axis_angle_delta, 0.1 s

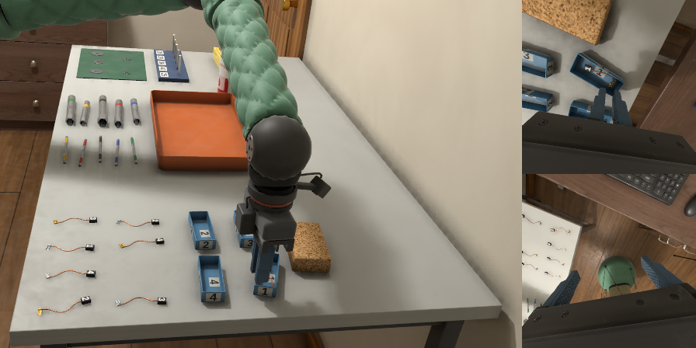R 641 -32 233, 0 0 -100, 0 -100 0, 110. L 871 381 40, 0 0 -100, 85 -52 0, 14. Camera 1312 -196 590, -55 69 -47, 73 67 12

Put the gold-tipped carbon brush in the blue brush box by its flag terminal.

right position: 0.0 0.0 0.0; rotation: 0.69 -0.72 -0.02 0.1
left position: 0.0 0.1 3.0; rotation: 0.81 -0.57 0.14 0.1
